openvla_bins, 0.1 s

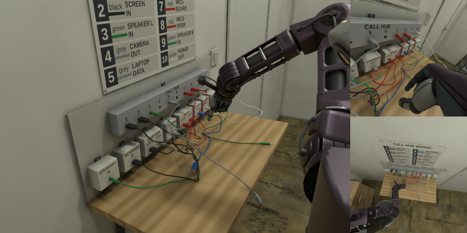R 120 -2 894, -30 85 43, 27 -35 90, 8, tips 12 25 104, 13 54 105, 5 37 63, -8 34 56, -18 33 50. Base. Camera 1422, -5 -92 -40

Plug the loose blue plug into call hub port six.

124 133 138 132 103 117 24 128 128 128 128 128 128 128 128 128 128 128 128 128 128 128 128 128 128
